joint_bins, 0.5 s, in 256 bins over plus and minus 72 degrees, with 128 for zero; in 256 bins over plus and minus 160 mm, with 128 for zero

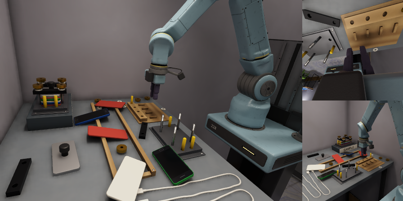R joints 11 24 -3 119 -9 43 -27, 474 -105 105, 1 -1 -100, -1 -100 0, 17. Torso joints 516. Camera 769 461 318, -42 -84 -34, -91 41 11

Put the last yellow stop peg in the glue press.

147 142 128 104 125 142 104 69 128
